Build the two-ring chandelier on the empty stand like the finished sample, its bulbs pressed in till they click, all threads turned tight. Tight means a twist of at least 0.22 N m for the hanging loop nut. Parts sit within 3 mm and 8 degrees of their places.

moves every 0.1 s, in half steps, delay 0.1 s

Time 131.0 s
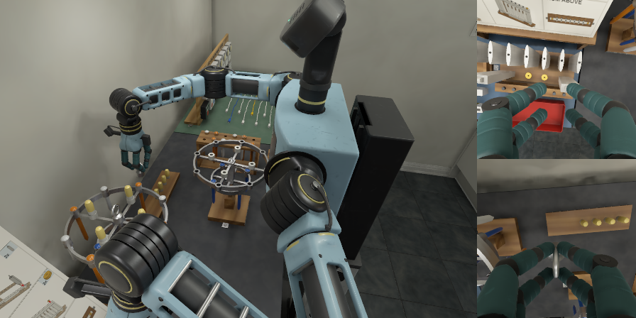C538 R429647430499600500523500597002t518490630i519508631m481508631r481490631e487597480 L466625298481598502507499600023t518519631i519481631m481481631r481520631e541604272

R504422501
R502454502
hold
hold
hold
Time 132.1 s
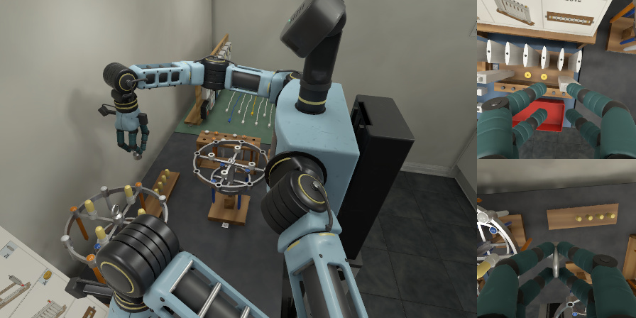C538 R430632430500600500523500597002t518490630i519508631m481508631r481490631e489590480 L467625299481598503507499600023t518519631i519481631m481481631r481520631e543604273

B458467500
B452462500
B449459500
R500500500 B448459500
B449461500
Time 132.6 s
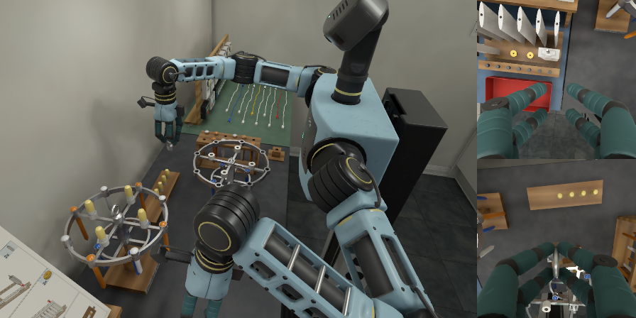C538 R456631444500600500523500597002t518490630i519508631m481508631r481490631e514590494 L493625313480598502507499600023t518519631i519481631m481481631r481520631e568604286

B453464501
B459468501
B467474500
B477482500
B488490500
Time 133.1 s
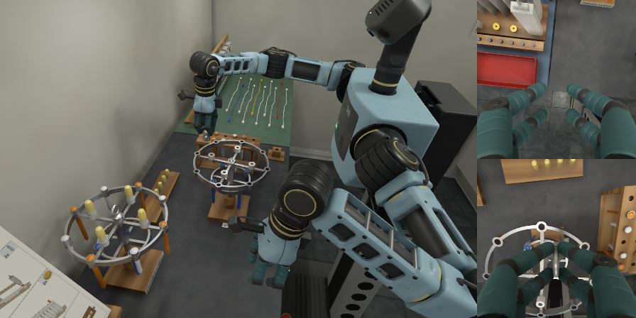C538 R482631458500600500523500597002t518490630i519508631m481508631r481490631e539590506 L520624327480598502507499600023t518519631i519481631m481481631r481520631e593604300

hold
hold
hold
hold
hold
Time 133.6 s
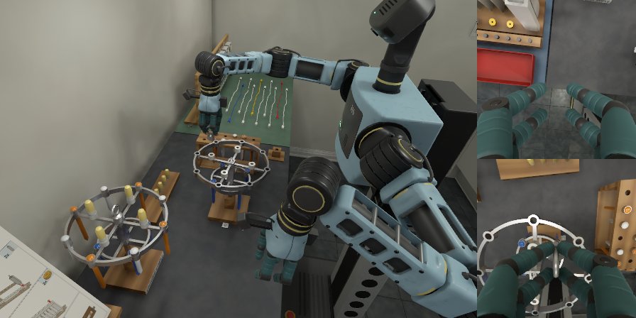C538 R484632459500600500523500597002t518490630i519508631m481508631r481490631e542590508 L521625328481598502507499600023t518519631i519481631m481481631r481520631e597604302

hold
hold
hold
hold
hold
